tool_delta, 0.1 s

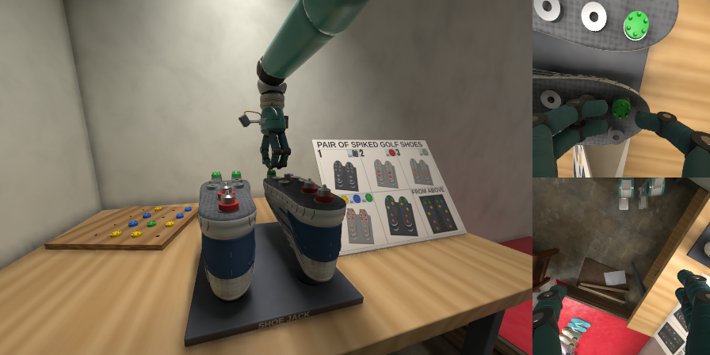R 325 -90 12, 0 100 0, -69 0 72, 126, tips 0 -75 146, 12 74 147, -12 74 147. L 14 66 459, 0 100 0, -34 0 94, 28, tips 0 23 130, 12 -22 131, -12 -22 131. Base. Head 46 11. Camera 257, 0 19 98, 100 0 0

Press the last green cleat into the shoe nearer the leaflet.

R500500500 L511505479500500495500t500500500i500500500m500500500 B500500500
